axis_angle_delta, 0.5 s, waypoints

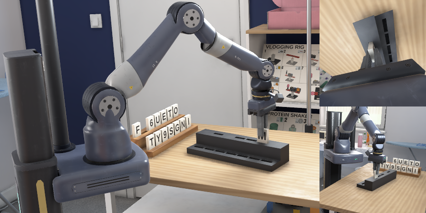R 618 19 904, 0 0 -100, -88 -47 0, 11. Base. Camera -296 -1511 1472, 32 91 -25, 93 -35 -7

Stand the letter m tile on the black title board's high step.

position: 0.0 0.0 0.0; rotation: 0.56 0.83 0.05 0.1; gripper: 2.4
base: 0.0 0.0 0.0
